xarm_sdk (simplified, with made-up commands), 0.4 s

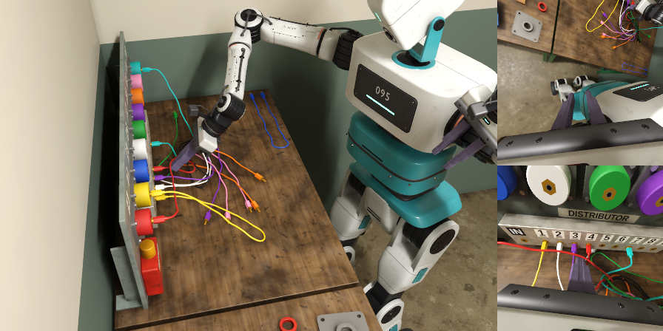R 590 -324 84, 62 -25 -75, -38 -92 0, 0. L 164 221 339, 3 -41 -91, 4 -91 41, 28. Base. Camera 896 660 953, -37 -66 -65, -87 49 0
right.set_servo_cartesian([590.3, -323.8, 84.0, -179.9, -41.8, -22.6])
right.set_gripper_position(0)
left.set_servo_cartesian([164.2, 221.2, 339.4, 155.9, -0.9, 2.8])
left.set_gripper_position(188)
base.move(0.0, 0.0, 0.0)

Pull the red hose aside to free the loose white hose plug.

right.set_servo_cartesian([604.4, -332.8, 59.2, -179.9, -41.7, -29.4])
left.set_servo_cartesian([164.2, 221.2, 339.5, 155.9, -0.9, 2.8])
left.set_gripper_position(191)
